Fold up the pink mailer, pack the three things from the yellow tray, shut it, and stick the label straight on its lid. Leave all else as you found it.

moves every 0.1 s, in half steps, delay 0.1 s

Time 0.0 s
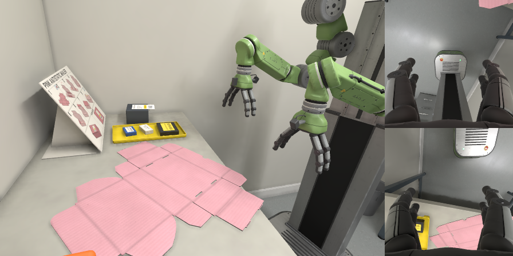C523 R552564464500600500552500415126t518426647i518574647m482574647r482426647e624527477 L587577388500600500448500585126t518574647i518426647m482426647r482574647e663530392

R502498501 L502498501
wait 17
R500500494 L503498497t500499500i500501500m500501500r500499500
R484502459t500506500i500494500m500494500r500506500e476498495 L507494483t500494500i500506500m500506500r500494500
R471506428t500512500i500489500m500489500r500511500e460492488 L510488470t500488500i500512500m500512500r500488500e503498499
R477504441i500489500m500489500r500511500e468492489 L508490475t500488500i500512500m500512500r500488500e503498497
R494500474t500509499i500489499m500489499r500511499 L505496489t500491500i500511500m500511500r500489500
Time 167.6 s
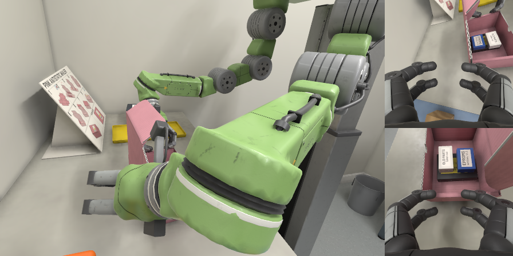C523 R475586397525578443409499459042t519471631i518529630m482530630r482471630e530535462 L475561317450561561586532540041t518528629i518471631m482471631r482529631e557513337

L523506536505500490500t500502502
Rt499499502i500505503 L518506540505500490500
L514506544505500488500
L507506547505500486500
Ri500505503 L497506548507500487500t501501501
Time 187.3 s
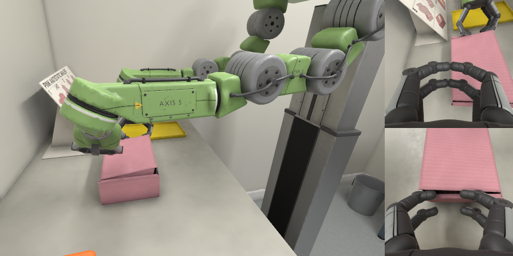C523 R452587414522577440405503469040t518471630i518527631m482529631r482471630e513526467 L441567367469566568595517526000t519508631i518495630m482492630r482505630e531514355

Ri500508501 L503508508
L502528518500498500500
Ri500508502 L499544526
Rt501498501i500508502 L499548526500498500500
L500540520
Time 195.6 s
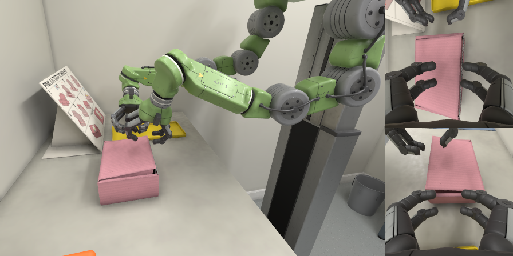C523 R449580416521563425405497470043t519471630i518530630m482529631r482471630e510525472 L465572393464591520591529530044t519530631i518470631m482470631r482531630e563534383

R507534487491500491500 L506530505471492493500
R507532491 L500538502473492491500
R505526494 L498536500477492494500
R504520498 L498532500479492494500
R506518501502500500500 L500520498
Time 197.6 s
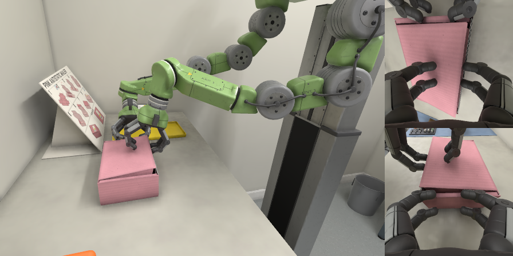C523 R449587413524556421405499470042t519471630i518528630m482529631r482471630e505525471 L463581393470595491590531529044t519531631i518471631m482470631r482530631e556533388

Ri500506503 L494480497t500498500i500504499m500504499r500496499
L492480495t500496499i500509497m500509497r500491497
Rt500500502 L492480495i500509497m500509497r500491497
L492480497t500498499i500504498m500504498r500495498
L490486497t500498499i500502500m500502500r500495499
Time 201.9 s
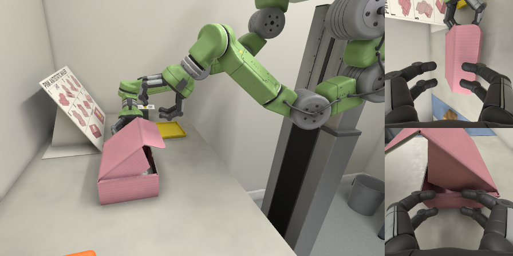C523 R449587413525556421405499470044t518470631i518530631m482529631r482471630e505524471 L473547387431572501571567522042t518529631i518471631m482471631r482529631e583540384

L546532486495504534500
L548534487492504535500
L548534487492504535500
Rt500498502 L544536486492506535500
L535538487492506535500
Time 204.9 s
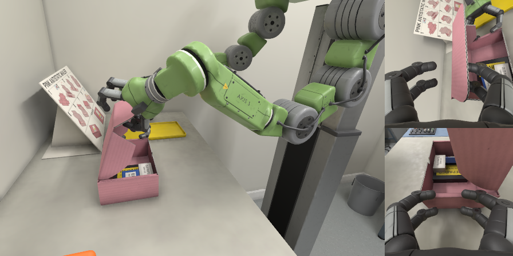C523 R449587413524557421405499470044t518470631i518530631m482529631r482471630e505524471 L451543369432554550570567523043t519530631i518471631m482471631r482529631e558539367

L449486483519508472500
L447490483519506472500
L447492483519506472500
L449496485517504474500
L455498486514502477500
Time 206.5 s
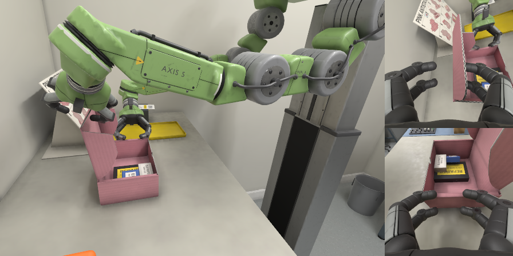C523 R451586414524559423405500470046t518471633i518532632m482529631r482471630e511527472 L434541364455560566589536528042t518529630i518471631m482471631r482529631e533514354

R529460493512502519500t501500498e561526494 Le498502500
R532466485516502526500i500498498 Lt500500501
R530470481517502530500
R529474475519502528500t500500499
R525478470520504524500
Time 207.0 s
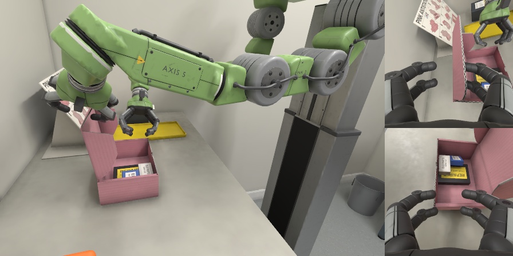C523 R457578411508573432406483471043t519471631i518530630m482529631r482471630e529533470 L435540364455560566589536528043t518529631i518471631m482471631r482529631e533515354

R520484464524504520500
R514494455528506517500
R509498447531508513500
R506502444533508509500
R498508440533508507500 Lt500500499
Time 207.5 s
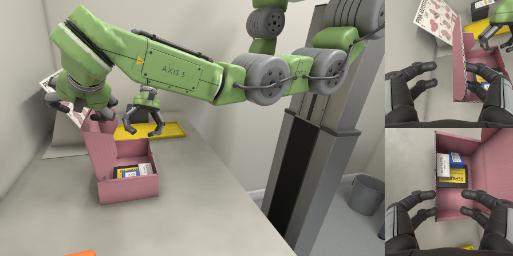C523 R460576400493587452407476471043t519471631i518530630m482529631r482471630e534532461 L435541364455560566589536528043t518529631i518471631m482471631r482529631e533515354

R488516435532508505500
R478522434528506503500
R472524439524504500500
R476520455518504500500
R488508479
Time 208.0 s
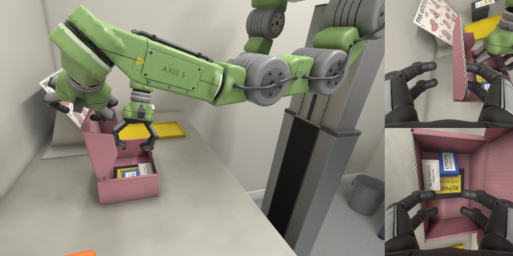C523 R455581384489597476406482470043t519470631i518530630m482529631r482471630e524523444 L434541364455560566589536528043t518530630i518471631m482471631r482529631e533515354

Lt501499500
R504498504498500500500
hold
hold
hold
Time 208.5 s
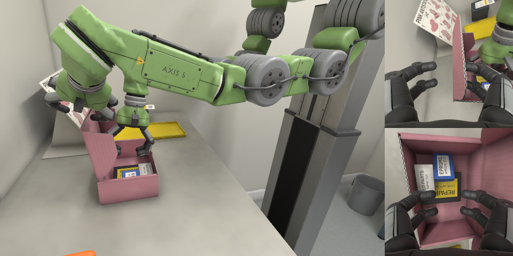C523 R454582383489597478406482470043t519470631i518530630m482529631r482471630e523523443 L435540364455560566589536528042t519529630i518471631m482471631r482529631e533515354

hold
R500500504 Lt499500500
hold
hold
hold
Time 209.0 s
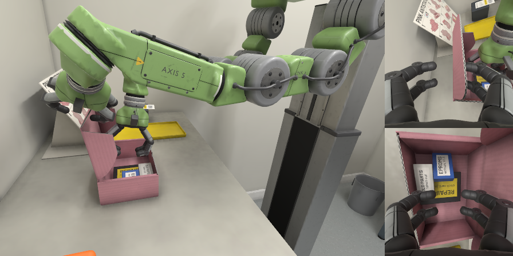C523 R454582383489597478406483470043t519470631i518530630m482529631r482471630e523523443 L435541364455560566589536528043t518529630i518471631m482471631r482529631e533515354

Rt500510503i500493504m500493504r500507504
Rt500517504 Lt500500501
Rt500517504i500493504m500492504r500507504
Rt500519500i500492503m500492503r500508503
Rt500516499i500492503m500492503r500508503
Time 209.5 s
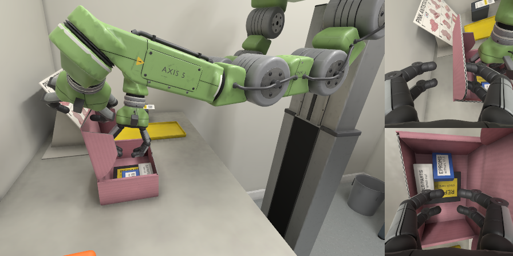C523 R454582383489597478406483470018t519489635i518522635m482521636r482478635e523523443 L434541364455560566589536528043t518530631i518471631m482471631r482529631e533515354

Rt500511500i500492503m500492503r500508503 Lt500500499
Rt500505501i500492502m500492502r500508502
Rt500500503i500492502m500492502r500508502
Rt500499503i500492502m500492502r500508502
Rt500499503i500492501m500492501r500508501 Lt500499500
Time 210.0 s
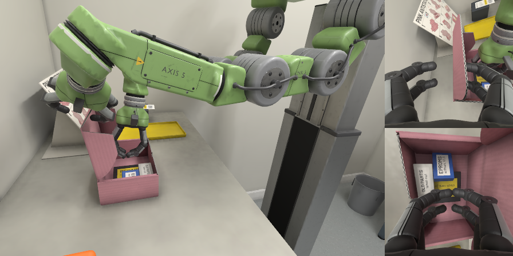C523 R454582383489597478406483470000t519499637i518512640m482510640r482489639e523523443 L434541364455560566589536528043t518530631i518471631m482471631r482529631e533515354

Rt500499503i500492502m500494502r500508502
Rt500499503i500494502m500497503r500504503
Rt500497504i500496502m500500503r500501503
Rt500493507i500499503m500502504r500498504
Ri500500503m500502503r500497504
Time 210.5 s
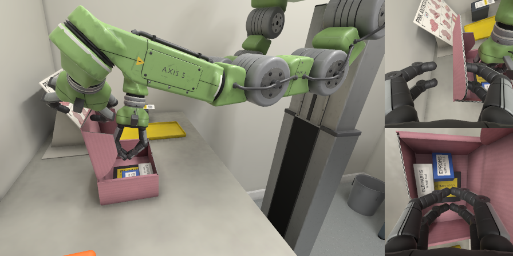C523 R454582383489597478406483470000t519494643i518509645m482508645r482493644e523523443 L435541364455560566589536528043t518530631i518471631m482471631r482529631e533515354

R504496504
hold
R502498502
hold
hold
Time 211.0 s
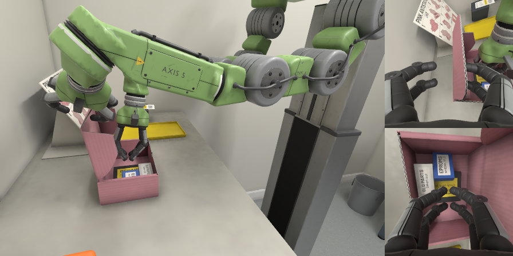C523 R454582383489597478406483470004t519490647i518510647m482510647r482490647e523523443 L435541364455560566589536528043t518530631i518471631m482471631r482529631e533515354

R505496509502486504500
R507494513503472508500 Lt501499500
R506494517503466510500
R506494517503464510500
R506492517505462511500
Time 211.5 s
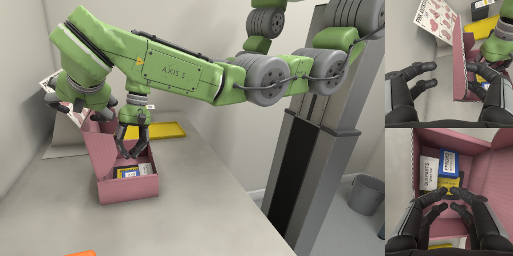C523 R455581386487597478416477450004t519490647i518510647m482510647r482490647e525525446 L435541364455560566589536528042t519529631i518471631m482471631r482529631e533515354

R508492517505462511500
R508492517505462511500
R509496515503462510500 Lt500500499
R507494515503464510500
R507494515503468510500
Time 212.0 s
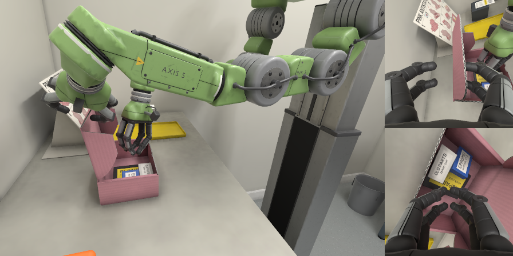C523 R456579389486596477441473424004t519490647i518510647m482510647r482490647e528528449 L435541364455560566589536528043t519529630i518471631m482471631r482529631e533515354

R505496511503480506500 Lt499500500
hold
hold
hold
Rt500522486i500509499m500510499r500513493
R502498502t500533476i500513501m500514502r500518491
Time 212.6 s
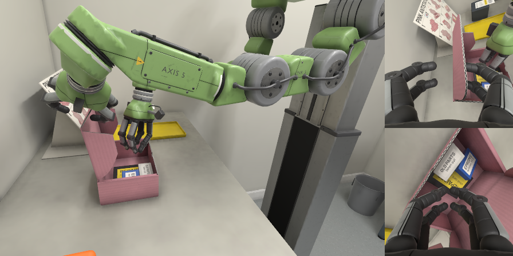C523 R457579390485596477449473419003t519491647i518510647m482510647r482490647e529529449 L434541364455560566589536528043t518530630i518471631m482471631r482529631e533515354

Rt500531475i500520505m500520505r500518491 Lt500499500
Rt500523472i500520503m500520503r500516489
Rt500511482i500520502m500520502r500512490
Ri500521501m500521501r500509492
Rt500500492i500521499m500521499r500506492
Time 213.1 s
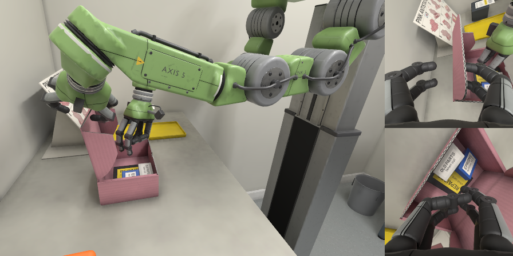C523 R457579390485596477449473419000t519530611i518537651m482536650r482515632e529529449 L435541364455560566589536528042t518529630i518471631m482471631r482529631e533515354

Ri500521498m500521498r500504493
Rt500499496i500521496m500521496r500503494
Rt500499496i500521495m500521495r500502494
Rt500499496i500520494m500520494r500502494 Lt500500501
Rt500499496i500520492m500520492r500502494
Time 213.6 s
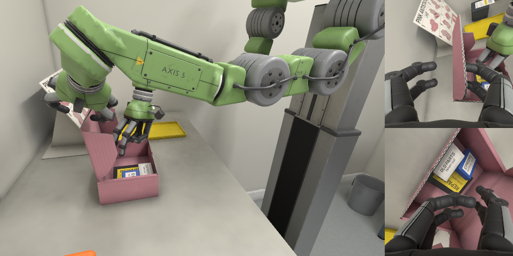C523 R457579390485596477449473419023t519529603i518568647m482567647r482520622e529529449 L435541364455560566589536528042t518529630i518471631m482471631r482529631e533515354

Ri500505499m500504500r500499496
Ri500510496m500508497r500501494
Ri500515492m500513493r500501494 Lt500500499
Ri500518488m500518489r500502493
Rt500500498i500517488m500516490r500501493
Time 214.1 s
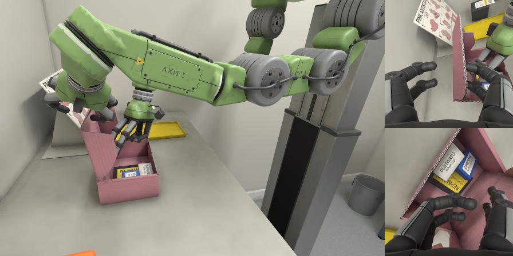C523 R457579390485596477449473419045t519528600i518589639m482586640r482522614e529529449 L435541364455560566589536528043t518529631i518471631m482471631r482529631e533515354

Rt500499497i500512491m500510493r500501493
Ri500507495m500507495r500500493
Rt500499498i500503498m500506496r500500494
Rt500499498r500499494
Rt500499498m500502498r500499494
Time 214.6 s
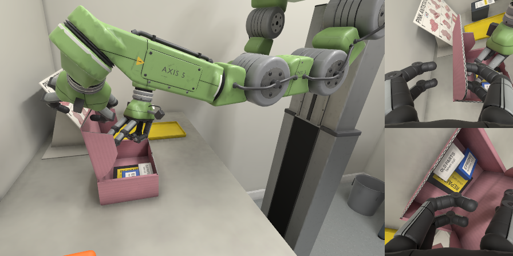C523 R457579390485596477449473419061t519527597i518604628m482602629r482523603e529529449 L434541364455560566589536528043t518530631i518471631m482471631r482529631e533515354

Rt500499498r500499495
Rt500499499
Rt500499499m500504497
Ri500496503m500501499
Rt500499499i500489509m500493506
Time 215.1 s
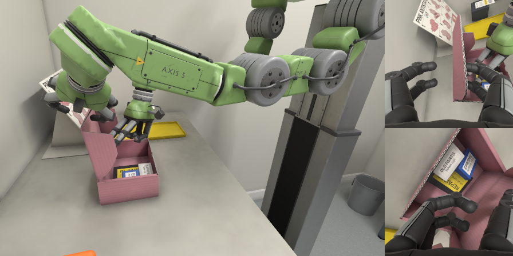C523 R457579390485596477449473419063t519525595i518604628m482601630r482522598e529529449 L434541364455560566589536528043t518530630i518471631m482471631r482529631e533515354

Rt500499499i500485511m500485511
Rt500499499i500484511m500485511
Rt500498498i500488507m500494504
Ri500491505m500503498 Lt501499500
Rt500498498m500507495
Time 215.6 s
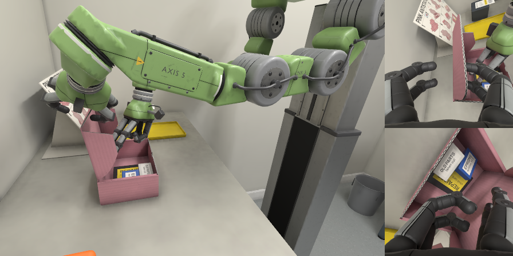C523 R457579390485596477449473419046t519523593i518585642m482584643r482522598e529529449 L434541364455560566589536528043t518530630i518471631m482471631r482529631e533515354

Rt500497498
Rm500504497
Rt500499500m500505497
Rt500501501
Rt500503502 Lt499499500
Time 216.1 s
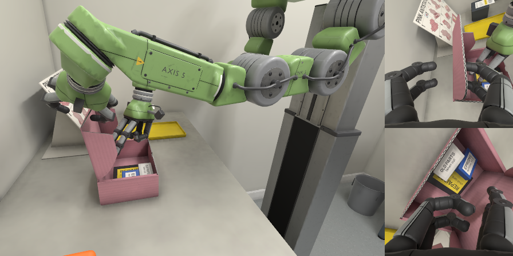C523 R457579390485596477449473419045t519521591i518581644m482588641r482522598e529529449 L435541364455560566589536528043t519529631i518471631m482471631r482529631e533515354

Rt500503503m500502499
Rt500503504
R505496507509504495500t500503503m500499500
R511494509517506488500t500502503m500498501
R513494511522510482500t500503504m500496502
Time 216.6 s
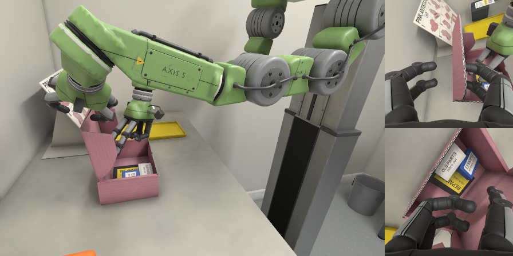C523 R458579391489598483446479419039t519526596i518581644m482589640r482522598e527526447 L435541364455560566589536528042t518529631i518471631m482471631r482529631e533515354

R515496514524510480500t500503506m500494503
R515494514526510480500t500503506m500494503 Lt500501500
R515494514526510480500t500501503m500495503
R515498514524510484500t500499498m500497501
R513508511519508486500
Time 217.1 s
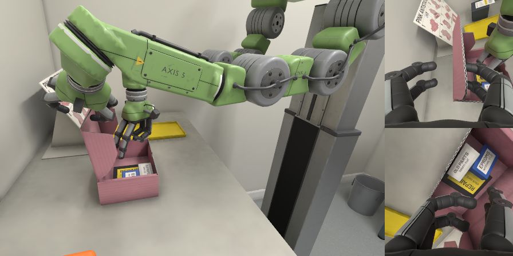C523 R461578395505600505437507423037t518529602i518581644m482582643r482522598e520514439 L434541364455560566589536528043t518530631i518471631m482471631r482529631e533515354

R509524509t500498497
R505538509504502496500t500498497
R503542508t500499497 Lt500499500
R503536506
R504522504t500500499
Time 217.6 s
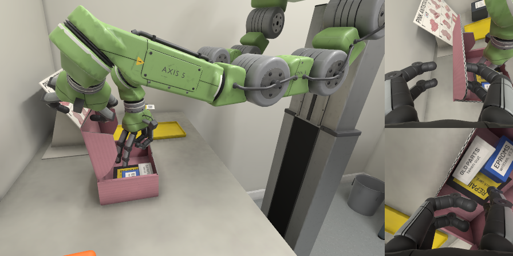C523 R462587396510599511436514425039t518527597i518581644m482581643r482522598e517515437 L434541364455560566589536528043t518530631i518471631m482471631r482529631e533515354

hold
hold
hold
R502506502
R502516502
R502516502 Lt500500499
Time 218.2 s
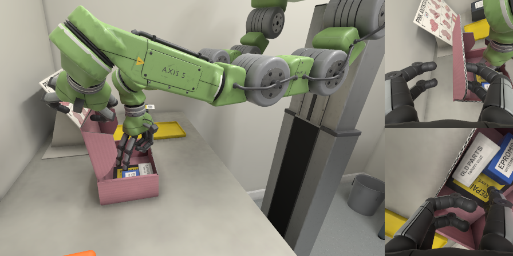C523 R463589396509599511436514425039t518527597i518581644m482581643r482522598e517516437 L435541364455560566589536528043t518529631i518471631m482471631r482529631e533515354

R502510504
hold
R502502504i500501499m500501500
hold
hold
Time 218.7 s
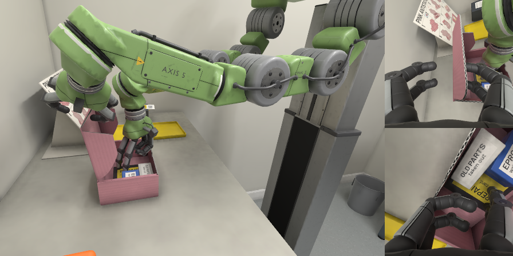C523 R462591396509599510436514424039t518527597i518581643m482582643r482522598e517517437 L435541364455560566589536528043t518530630i518471631m482471631r482529631e533515354

R504502504
R504504504 Lt501499500
R501502510
R498502516
R496502518 Lt500499501
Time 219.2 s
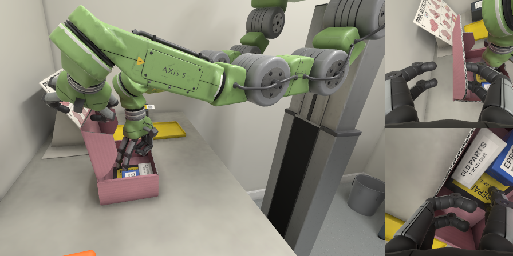C523 R462592397509599510436513424040t518527597i518583642m482583643r482522598e517517438 L435541364455560566589536528043t519530630i518471631m482471631r482529631e533515354

R496502518i500498502m500497501
R500502516i500497503m500495502
R503502510i500495503m500494502
Ri500493504m500493503
Ri500495502
R503498506i500498500 Lt499500499
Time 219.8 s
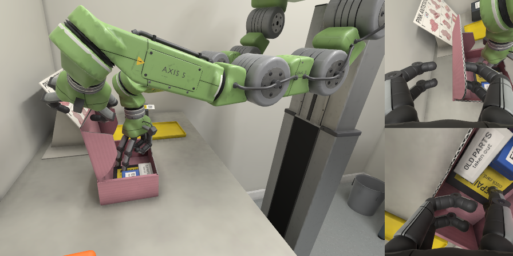C523 R461592399508599510436513424040t518527597i518582644m482580644r482522598e517518439 L435541364455560566589536528042t519529631i518471631m482471631r482529631e533515354

R504478504502498500500e496496498
R502456500500494500500i500500499m500504499e498490498
R495448487496484504500
R492456479493474505500m500504498
R492470481494474503500i500501500
